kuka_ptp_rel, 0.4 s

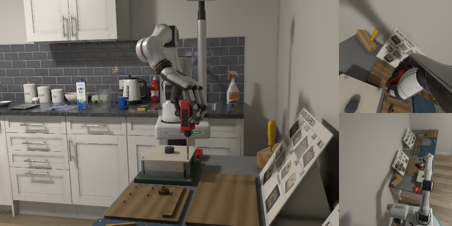R joints 7 33 71 18 79 -115, 739 59 233, 10 0 -100, 33 94 4, 34, tips 33 41 176, 30 97 179, 5 94 178, -18 89 173, -39 124 156. Torso joints 546. Base. Camera 1970 42 471, -98 -4 -17, -4 100 -2

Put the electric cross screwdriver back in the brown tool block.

PTP_REL {A1 -4.25, A2 -7.67, A3 7.29, A4 0.37, A5 -2.71, A6 4.62}
GRIP(18.7)
SET_thumb({thumb_x -13.1, thumb_y -2.8, thumb_z 1.6})
SET_index({index_x -0.2, index_y -1.1, index_z -1.6})
SET_middle({middle_x -0.3, middle_y 0.6, middle_z 0.8})
